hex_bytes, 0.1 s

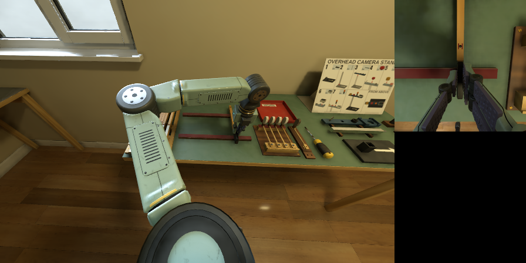R 192 458 440, 1 99 17, 100 0 -5, 9. Camera 518, 0 73 69, 100 0 0

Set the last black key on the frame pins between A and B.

813800796800800800FF1
